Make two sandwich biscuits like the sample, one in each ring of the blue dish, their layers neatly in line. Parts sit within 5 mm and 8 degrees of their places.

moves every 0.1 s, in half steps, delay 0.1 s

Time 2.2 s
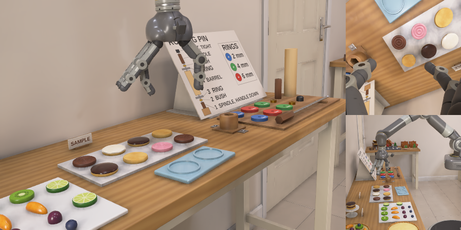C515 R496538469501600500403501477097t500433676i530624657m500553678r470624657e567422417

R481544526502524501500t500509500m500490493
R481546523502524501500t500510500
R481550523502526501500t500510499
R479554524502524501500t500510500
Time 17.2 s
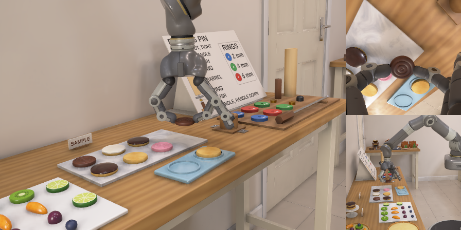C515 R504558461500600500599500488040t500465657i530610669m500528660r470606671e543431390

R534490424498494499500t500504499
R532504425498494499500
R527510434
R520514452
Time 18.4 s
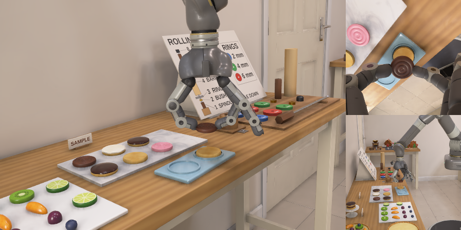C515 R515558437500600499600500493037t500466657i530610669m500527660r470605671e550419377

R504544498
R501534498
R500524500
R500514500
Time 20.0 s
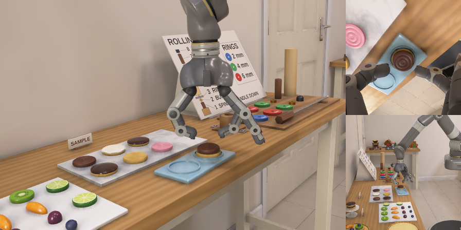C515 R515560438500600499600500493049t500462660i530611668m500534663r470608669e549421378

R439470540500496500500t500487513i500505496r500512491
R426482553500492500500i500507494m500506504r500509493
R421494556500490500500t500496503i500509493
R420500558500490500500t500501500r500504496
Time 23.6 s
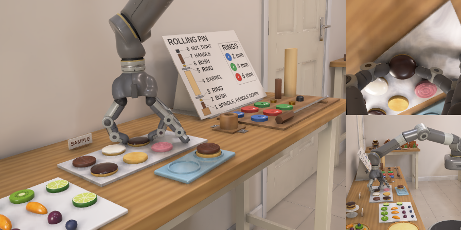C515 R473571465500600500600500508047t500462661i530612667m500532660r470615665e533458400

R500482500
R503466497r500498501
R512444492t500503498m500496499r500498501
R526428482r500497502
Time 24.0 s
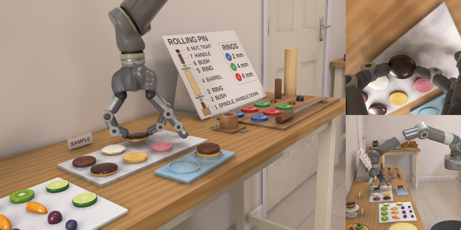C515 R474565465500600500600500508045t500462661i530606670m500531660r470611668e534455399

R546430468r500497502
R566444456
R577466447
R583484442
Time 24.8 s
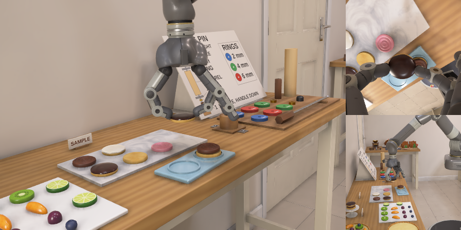C515 R504551444499600500600501508045t500462660i530605670m500531660r470608670e548422382

R551518465
R532516478e502494486
R516510490e496502489
Re498502496
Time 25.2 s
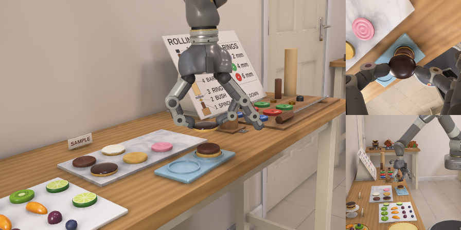C515 R515555438500600500600500508045t500462660i530605670m500531660r470608670e552417378

hold
hold
R501512498
R504524498
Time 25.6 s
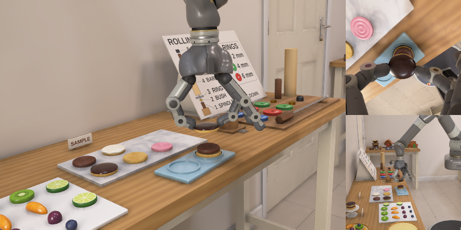C515 R515556437500600500600500508045t500462660i530605670m500531660r470608670e552418377

R504532498
R501534498
R503526500
R502518501
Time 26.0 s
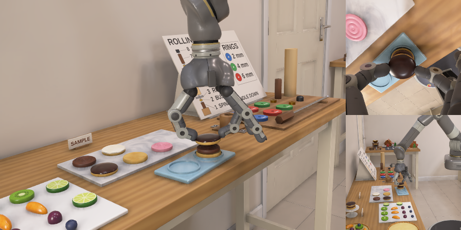C515 R515563437500600499600500508045t500462660i530605670m500531660r470608670e549421379

R500510500
R498506499
hold
hold
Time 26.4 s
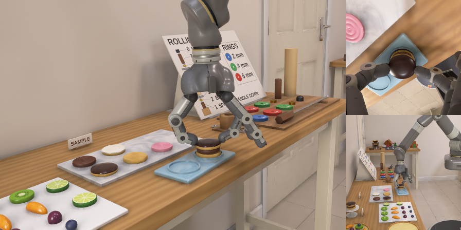C515 R515565437500600499600500508045t500462660i530605670m500531660r470608670e548422380

hold
Rt500501500m500498499
R502496501t500501500m500499500
R502490501t500499502m500502500
R500482500t500497505m500503500
R501468498t500496506m500505502
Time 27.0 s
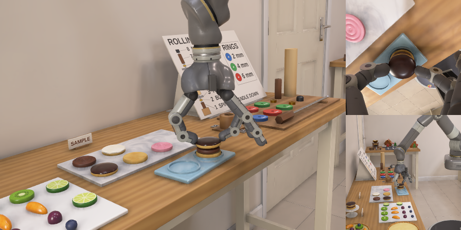C515 R516563437500600500600500508047t500462661i530605670m500532660r470608670e549422380

R496458499t500491513i500508495m500512515r500507495
R470466501t500487512i500512492m500513516r500512491
R439480501t500491509i500513491r500514490
R416494500i500511492m500507506r500511492
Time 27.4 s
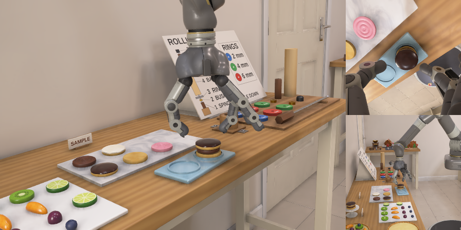C515 R511556437500600500600500508071t500451674i530614665m500545674r470615665e551419377

R407498502t500497501i500508494r500507495
R404502502t500501499i500506495
R404506502t500500499
R411512500r500502498
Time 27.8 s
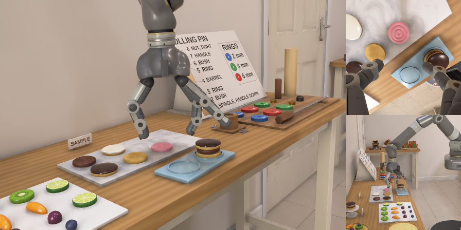C515 R490556437501600499600499508080t500447676i530623658m500551678r470623658e543428376

R423514500
R443516502
R466514503
R486508501
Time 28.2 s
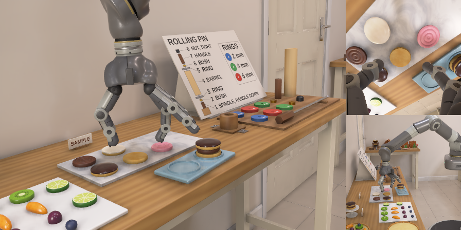C515 R475559437501600499600499508080t500447676i530624657m500551678r470625657e536439377

hold
hold
hold
hold
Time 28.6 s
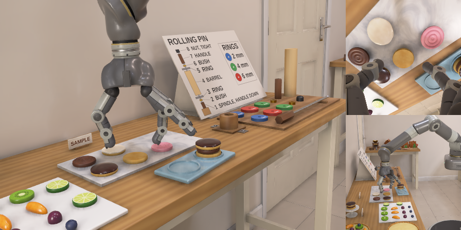C515 R474559437500600500600500508080t500447676i530624657m500551678r470625657e535441378

R500512500t500505499m500495499
R501524498
R504532498t500505498m500495498
R504532498t500505495m500494492
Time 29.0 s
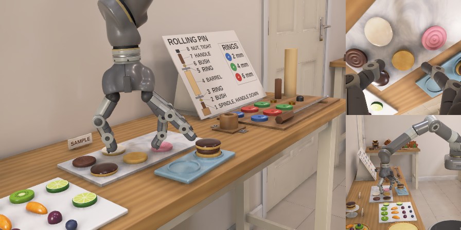C515 R474563437500600499600500508073t500451675i530624657m500547677r470625657e534442378

R503526497t500506493
R501518498t500505493m500496493
R500512500t500504492m500496492
R500510500t500504493m500495493
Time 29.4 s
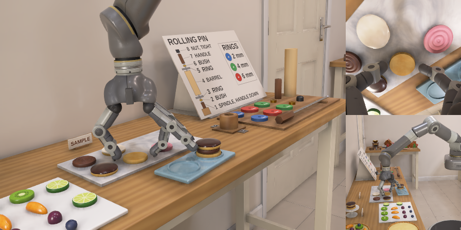C515 R474568436500600499600500508060t500457669i530624657m500540669r470625657e533445379

R500508500m500495493
R500508500t500502496m500496495
Rt500501497m500496497
R502502501t500501496m500496498
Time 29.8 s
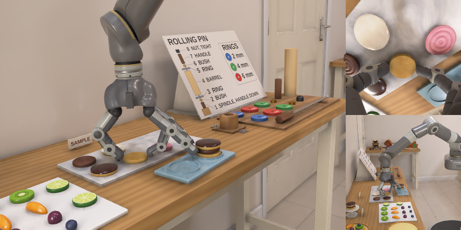C515 R474570436500600499600500508049t500462662i530624657m500534661r470625657e532446379

Rt500502497m500495499
Rt500503499m500495500
Rt500504500m500495500
Rt500500502m500499500
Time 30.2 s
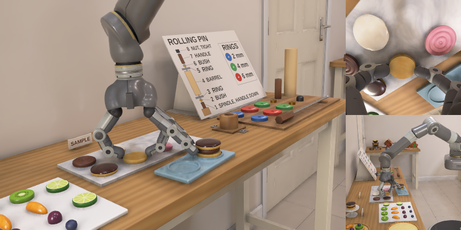C515 R474570437500600499600500508044t500463658i530624657m500530660r470625657e532446379

Rt500502501i500496504m500496498r500495504
Rt500503500i500493506m500495498r500493506
Rt500504498i500493506m500494498r500493506
Ri500492506r500492506
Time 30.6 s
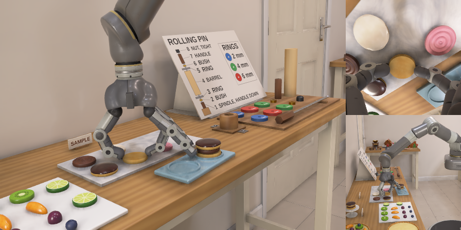C515 R474570437500600500600500508044t500463660i530620661m500530660r470620661e532446379

R500500500i500492506r500492506
R500498500i500492506r500492506
Ri500492505r500492505
R500496500i500492505r500492505
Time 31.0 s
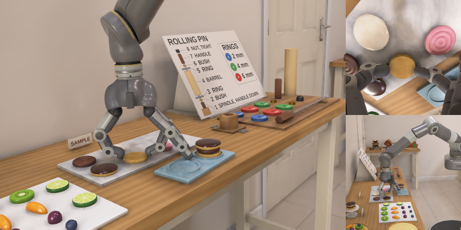C515 R474570436500600499600500508044t500463659i530611667m500530660r470612667e532446379

R500492500r500492505
R501480498i500493504r500492505
R505464497
R518442489500504500500
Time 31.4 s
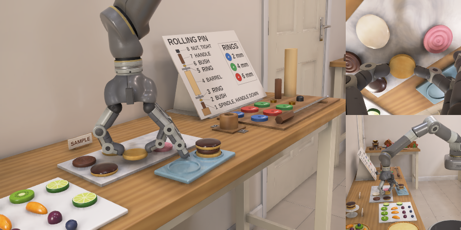C515 R475567436500600499600500508044t500463659i530603672m500530660r470604672e533444379

R534432479500510500500
R558448463500512500500
R578472451500512500500
R582494447500512497500
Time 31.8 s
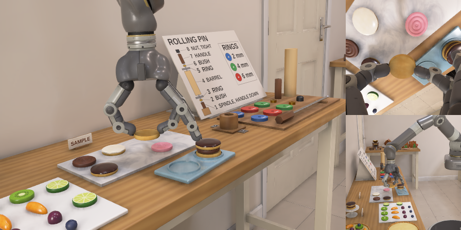C515 R485555430499600500600501501044t500463659i530601673m500530661r470602673e540432372

R576508451500512497500
R555514463
R536514476
R518508489
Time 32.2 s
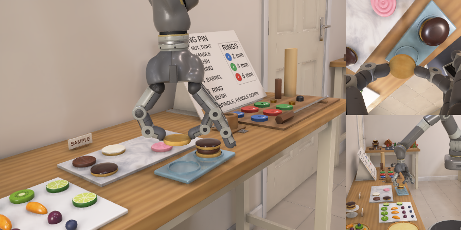C515 R499557421499600500600501494044t500463659i530601673m500530661r470602673e547422365

hold
R500500500
hold
R500502500500502500500
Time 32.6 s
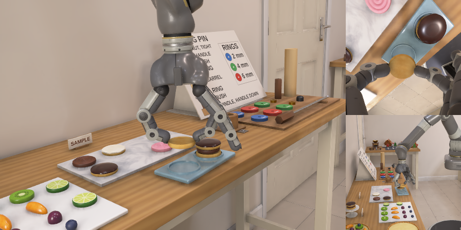C515 R501557420500600500600500494044t500463659i530601673m500530661r470602673e548421365

R503516500
R503530500
R503540500
R502542501
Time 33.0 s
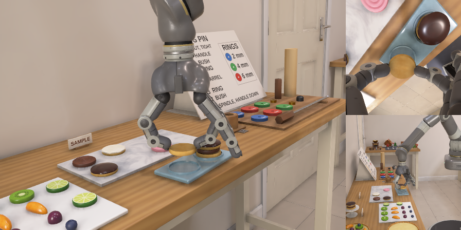C515 R501562420500600500600500493044t500463659i530601674m500530661r470602673e546423365

R502536501
R502524501
R500514500
R500508500
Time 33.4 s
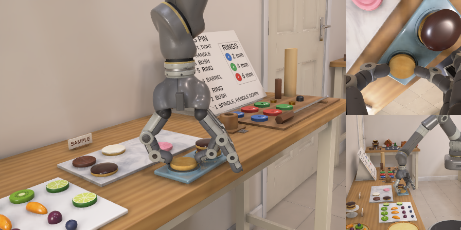C515 R501569420500600500600500493044t500463659i530601674m500530661r470602673e543427367

hold
hold
R501494498t500503499i500499500m500496499r500499500
R501486498t500501500m500499500
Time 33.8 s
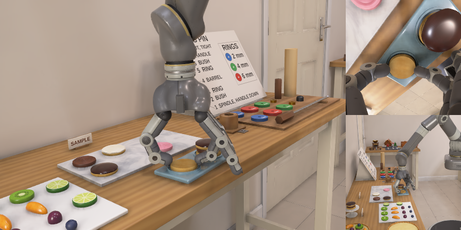C515 R501570420500600500600500493044t500463659i530601674m500530661r470602673e542428367

R500468500t500499501i500501500m500501500r500501500
R499454502t500498504i500501500m500502500r500501500
R483448504t500494508i500509495m500510508r500508495
R464450511t500486516i500515490m500517518r500514491
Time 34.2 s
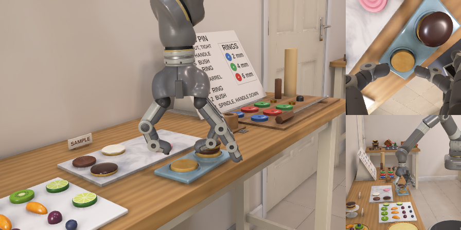C515 R501562420500600500600500493046t500462661i530601673m500531661r470602673e545424366

R439462519t500486513i500516489m500517516r500515490
R420476524t500491509i500515489m500511510r500515489
R410488526i500510492m500504502r500510492
R410496526i500507494r500507494
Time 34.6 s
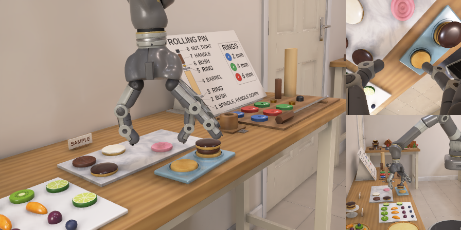C515 R486554424500600500600500493079t500447676i530619662m500550678r470619662e543427366

R411500524i500504497
R411502527t500500499r500502498
R410506526i500501499
R413510525r500501499
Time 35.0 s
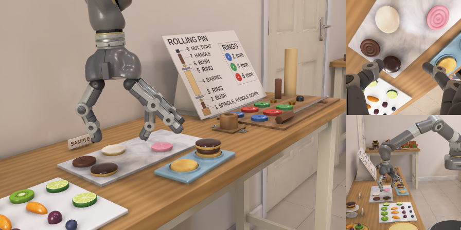C515 R465554430501600500600499493079t500448676i530625657m500550678r470624658e534441372

R420516524
R432520521
R451520514
R469516508
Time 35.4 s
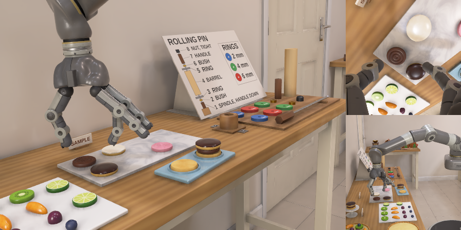C515 R449558434501600500600499493080t500447676i530624657m500550678r470624657e528459382

R485508505
hold
R500498500
hold
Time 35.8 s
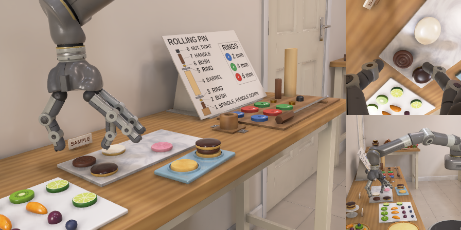C515 R446560435500600500600500493080t500447676i530624657m500550678r470624657e527465385

hold
hold
R501512498t500505499m500495499
R501524496
R501534496t500505498m500495498
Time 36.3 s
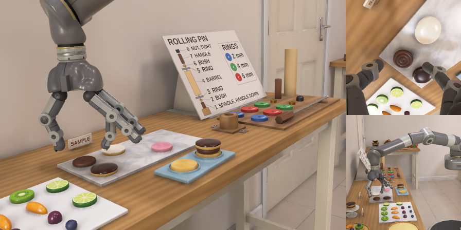C515 R446560435500600500600500493079t500448676i530624657m500550678r470624657e527465385

R501534496t500506494m500494492
R501526498t500506493
R501516498t500505493m500496493
R501512498t500504492m500496492
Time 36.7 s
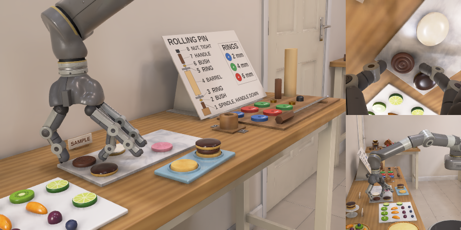C515 R446567434500600500600500493063t500455671i530624657m500541671r470624657e526468385

R500510500t500504493m500495492
R500510500m500495492
R502510501t500502497m500495496
R502508501t500501497m500495498
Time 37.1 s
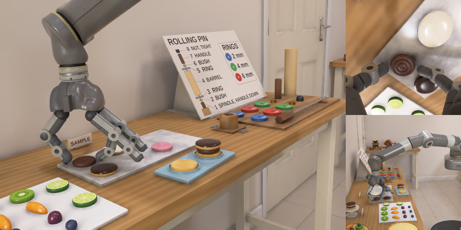C515 R446570434500600500600500493051t500461663i530624657m500536662r470624657e526469385

R500506500t500501497m500496500
R500504500t500502497m500495499
R500502500t500503499m500495500
Rt500504500m500500499
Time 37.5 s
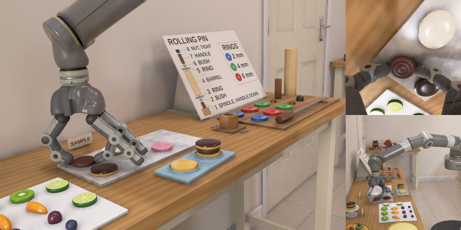C515 R446571434500600500600500493045t500463658i530624657m500531660r470624657e526470385

Rt500500502m500499500
Rt500501500i500497503m500496498r500496504
Rt500501500i500494505r500493506
Ri500493506r500493506
Ri500492506r500493506
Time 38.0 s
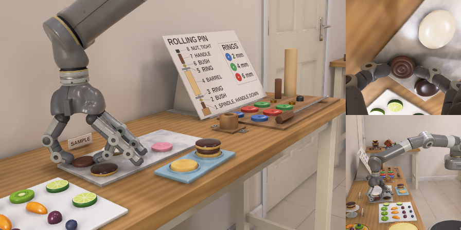C515 R446571434500600500600500493042t500464659i530622659m500529659r470622659e526470385

Ri500492506r500492506
R500498500t500502499i500492506m500497500
R500496500i500493505r500497502
R500486500i500492505r500496502
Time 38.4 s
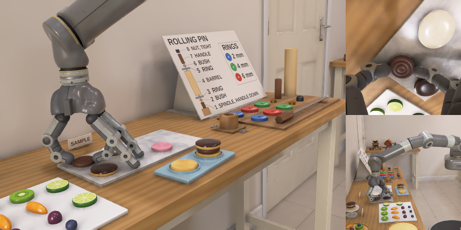C515 R446571434500600500600500493041t500464659i530614665m500528659r470614666e526470385

R503470500t500502498i500493504r500496503
R513446498i500495503r500495503
R525430495m500497499r500495503
R544430488r500498501
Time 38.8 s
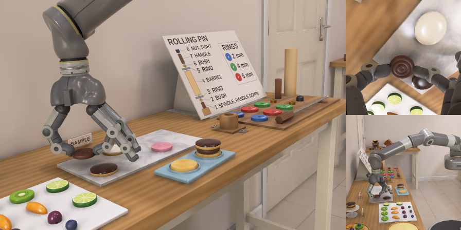C515 R447565433500600500600500493040t500465658i530606670m500528660r470610668e527464383

R567442480r500497501
R583460476
R592478476
R594492475
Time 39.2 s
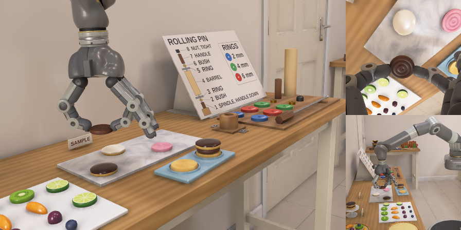C515 R461552430499600500600501493040t500465657i530605671m500528660r470605671e533443374

R594500475
R596506477
R593508477
R585514478t500504500m500495499
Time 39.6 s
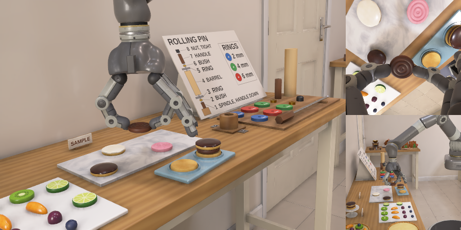C515 R482551425499600500600501493039t500465657i530605671m500528660r470605671e542428367

R573518478
R554520486
R533518492
R515510497
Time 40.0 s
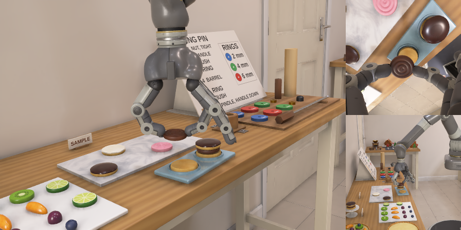C515 R499555420499600500600501493038t500466658i530605671m500527660r470605671e548421365

hold
hold
R500500500
R500502500
R501514498
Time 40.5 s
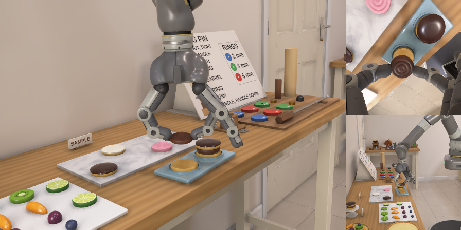C515 R501556420500600500600500493037t500466658i530605671m500527660r470605671e548421365

R503530497
R504540498
R504542498
R503536500
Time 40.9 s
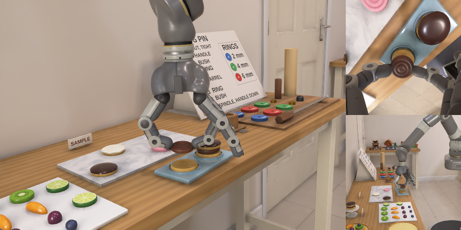C515 R501562420500600500600500493037t500466658i530605671m500526660r470605671e546424366

R501524498
R501514498
R500506500
hold
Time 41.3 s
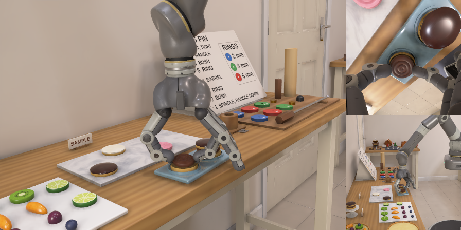C515 R501568419500600500600500493036t500466658i530605671m500526660r470605671e543427367

hold
hold
R502498501t500501500m500499500
R502490501t500499500m500501500
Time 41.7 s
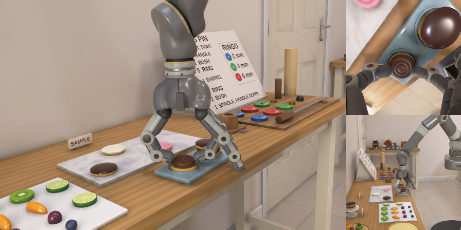C515 R501568419500600500600500493036t500467658i530605671m500526660r470605671e543427367

R500482500t500497500m500502500
R500468500t500496500m500504500
R496456499t500495502m500505500
R476454501t500493508i500509494m500514510r500510494
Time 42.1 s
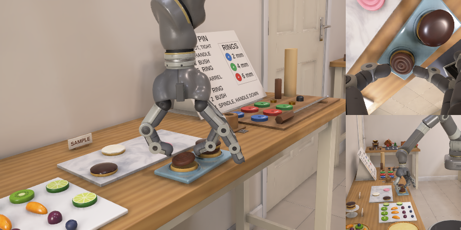C515 R501563420500600500600500493041t500464658i530605671m500529660r470605671e545424366

R449458504t500484517i500513491m500520517r500514491
R421474506i500514490m500517516r500516489
R404488508t500491510i500511492m500510509r500511492
R400500507i500508494r500507494
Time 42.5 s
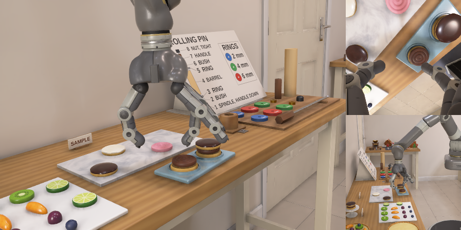C515 R488555420500600500600500493076t500449673i530618662m500549677r470619662e545425365

R401504508t500499502i500505496
R407510508t500501499r500501499
R418516507t500500499i500501499
R441518505r500503497
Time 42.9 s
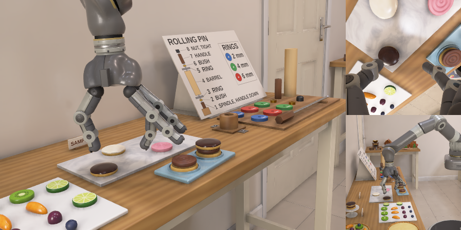C515 R466557421501600500600499493080t500447676i530624658m500550678r470621661e535439367

R462514502r500504496
R483508501
hold
hold
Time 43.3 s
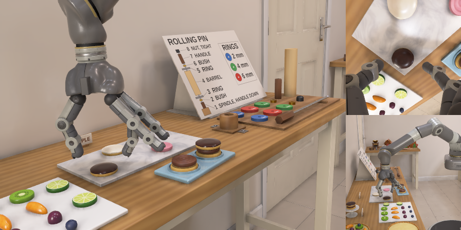C515 R459560422501600500600499493080t500447676i530624657m500550678r470621661e531447370

R500498500
R498500499t500504500m500496499r500504496
R501512498t500505499m500495498
R503524500
